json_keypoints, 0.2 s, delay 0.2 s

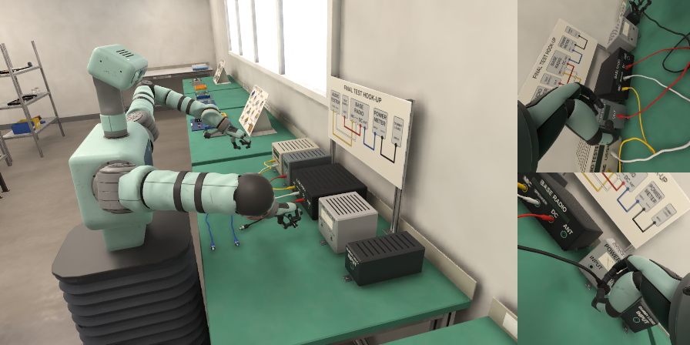R 503 -91 942, 32 4 -95, 94 14 32, 3, tips 14 27 90, 15 49 91, 6 37 53. L 434 372 1052, 31 10 -95, -75 63 -18, 15, tips 14 -20 91, 14 -59 92, 5 -37 62. Base. Camera 227 -965 1553, 18 89 -42, 97 -22 -7
{"right": {"points": [464.8, -95.7, 1055.3, 491.8, -92.2, 937.8, 513.7, -88.9, 945.2], "thumb": [14.3, 27.2, 89.8], "index": [15.4, 48.7, 91.1], "middle": [5.5, 37.4, 52.8]}, "left": {"points": [396.8, 359.9, 1165.2, 420.8, 383.0, 1048.6, 447.4, 360.6, 1055.0], "thumb": [13.9, -19.8, 90.8], "index": [14.0, -59.0, 91.5], "middle": [5.3, -36.7, 62.2]}, "base": [0.0, 0.0, 0.000]}

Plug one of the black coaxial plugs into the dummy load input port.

{"right": {"points": [461.6, -135.6, 1057.3, 494.8, -131.6, 941.6, 511.7, -123.3, 948.5], "thumb": [15.7, 36.5, 86.1], "index": [17.1, 38.8, 85.7], "middle": [5.5, 36.9, 53.4]}, "left": {"points": [396.8, 360.0, 1165.4, 420.7, 383.2, 1048.7, 447.4, 360.7, 1055.1], "thumb": [13.8, -19.9, 90.8], "index": [14.3, -59.8, 91.1], "middle": [5.3, -37.0, 61.3]}, "base": [0.3, -0.3, 0.000]}
